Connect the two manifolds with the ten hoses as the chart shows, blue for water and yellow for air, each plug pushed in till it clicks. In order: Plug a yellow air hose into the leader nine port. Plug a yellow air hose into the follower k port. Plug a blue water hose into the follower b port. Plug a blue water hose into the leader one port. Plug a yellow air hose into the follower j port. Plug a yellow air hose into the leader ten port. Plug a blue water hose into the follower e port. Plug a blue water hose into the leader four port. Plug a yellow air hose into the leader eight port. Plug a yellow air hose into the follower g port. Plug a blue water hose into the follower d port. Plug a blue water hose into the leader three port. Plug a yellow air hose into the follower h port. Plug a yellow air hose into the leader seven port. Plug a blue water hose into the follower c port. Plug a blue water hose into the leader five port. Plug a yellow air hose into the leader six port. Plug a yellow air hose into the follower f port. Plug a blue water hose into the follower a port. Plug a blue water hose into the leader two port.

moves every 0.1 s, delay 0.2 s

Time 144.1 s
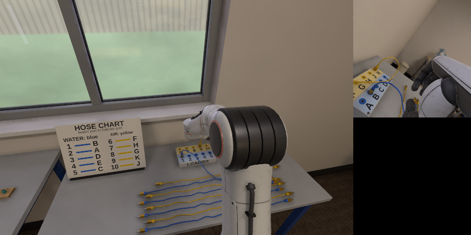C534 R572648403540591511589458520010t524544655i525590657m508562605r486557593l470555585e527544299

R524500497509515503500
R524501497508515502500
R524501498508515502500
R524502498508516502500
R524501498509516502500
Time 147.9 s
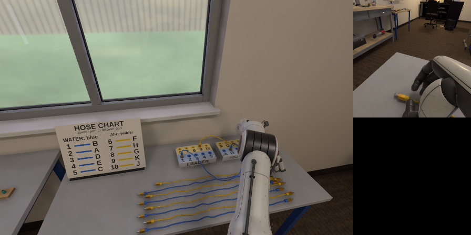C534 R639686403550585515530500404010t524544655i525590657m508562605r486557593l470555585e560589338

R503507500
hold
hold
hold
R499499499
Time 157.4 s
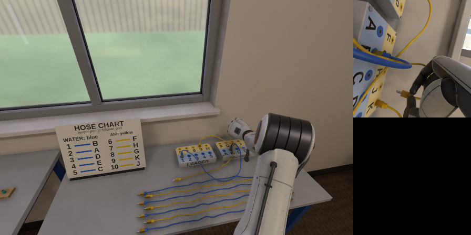C534 R602661451558544568424498565000t524552655i526578658m509565588r486562579l468560571e558560317

R500515499
R500510498
R499505498t502512494i503487493
R499505498t502511494i503488493
hold
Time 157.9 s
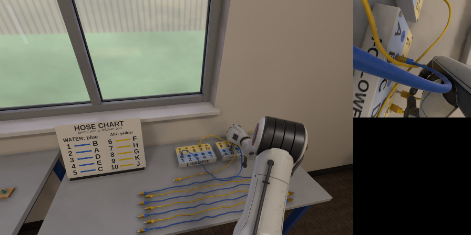C534 R602671451559543568424500565000t524552655i526578658m509564589r486562579l468560572e560565322

Rt502513494i502486492
R500503498t502515492i502484490
Rt503517491i503482489
Rt503519490i503480487
Rt504521489i505478486
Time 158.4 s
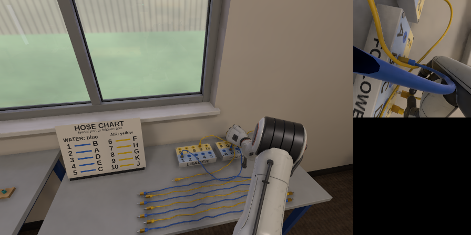C534 R602672451559543568424500565000t524552655i527578658m509564589r486562579l468560572e560566322

Rt504523488i505477485
R500501499
R500498499
R500497499
R499497498t504522488i505478485
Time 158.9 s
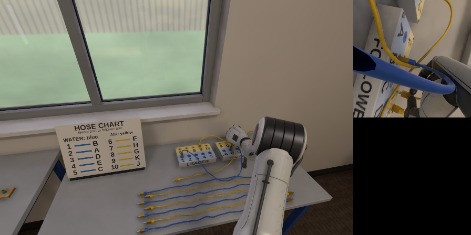C534 R602672451559543568424500565000t523552655i526578658m509564589r486562579l468560572e560566322

R499498497t504518491i504481489m500500499r500500499
R499500497t503513494i503485492m500500498r499501498l500500499
R499501498t503511495i503487493m500500499r500501499
R500501499l501500500
R500502500t502513494i502487492m500500501r500500501
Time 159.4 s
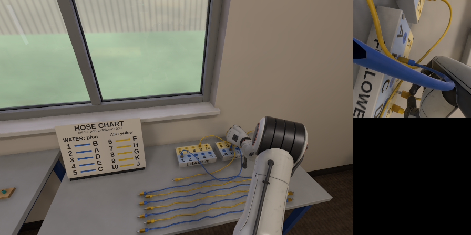C534 R602672450559543568424500565000t523552656i526578659m509564587r485562578l468560571e560565322

R500503499t502515493i502484491l501500501
R499503498t503517491i503482489m500500501
R499503498t504519490i504480488
Rt504521489i505479486
Rt504523487i504477484
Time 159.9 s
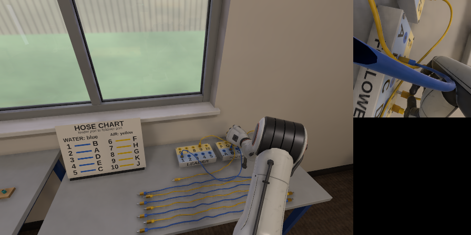C534 R602672451559543568424500565000t523552655i527578659m509564588r486562579l468560572e560565322

hold
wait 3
R499500499
R500498499
R500498501
R500498503t504520490i504480488
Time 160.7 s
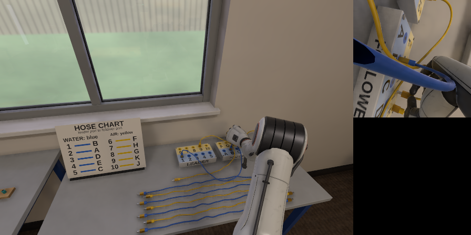C534 R602672450559544568424500565000t523552655i526578659m509564588r486562579l468560572e560565322

R499499502t503515492i503484490m500500499r500500498l500500499
R499500499t503512494i503487492
R500501499r500500499l501500500
R500502499t503513494i503486492m500500501r500500501
R500504499t502515492i502484490
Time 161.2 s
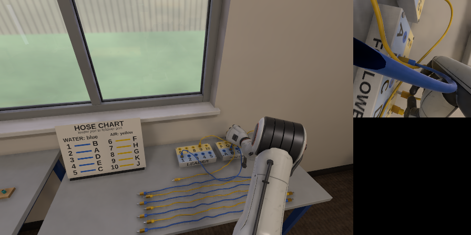C534 R602672451559543568424500565000t523552656i526578659m509564588r486562578l468560571e560566322

R500505498t503518491i503482489
Rt504520490i504480488
R499504498t505522489i505478486
Rt505524487i505477484
hold
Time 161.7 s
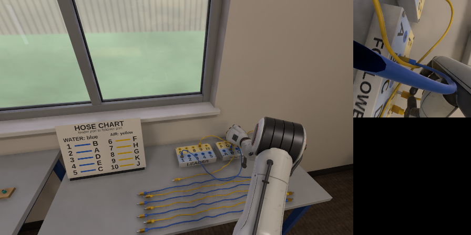C534 R602672452559543568424500565000t523552655i526578659m509564588r486562579l469560571e560566323

hold
hold
R500501499
R500498498
R499497497
R499498496t504522488i504478485
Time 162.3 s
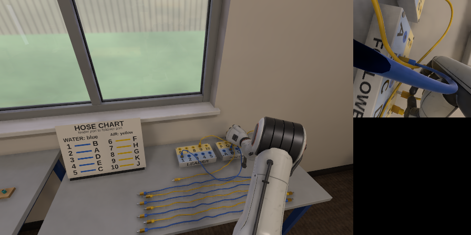C534 R602672452559543568424500565000t523552655i526578659m509564589r486562579l469560571e560566323

R499499496t503518491i503482489m500500499r499500499
R500501497t502513494i502486492m500500498r499501498l500500499
R500501499t502512494i501487492m500500499r500500499
R500502500t503513494i502486492m500500501l500500501
R499503499t503515492i503484490r500500501l501500501
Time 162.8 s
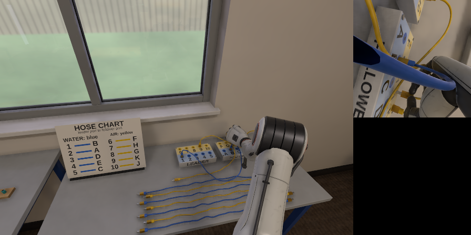C534 R601672450559543568424500565000t523552656i528578659m509564588r486562579l469560571e560565322

R499504498t504518491i504482489
Rt504520490i504480488
Rt505522488i505478486
Rt505524487i505476484
hold
